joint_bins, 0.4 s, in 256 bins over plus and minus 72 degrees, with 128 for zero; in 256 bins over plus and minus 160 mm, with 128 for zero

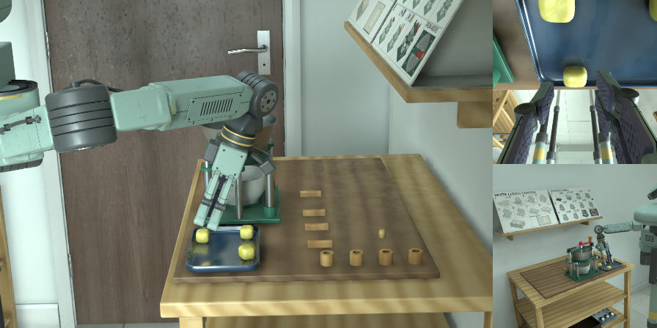R joints 59 107 -89 110 -57 99 52, 599 -23 73, -37 1 -93, -3 -100 0, 46. Torso joints 619. Base. Camera 687 -1422 589, -1 96 -29, 100 0 -3

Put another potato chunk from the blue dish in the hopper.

130 125 124 133 124 123 130 98 128 128 128 128
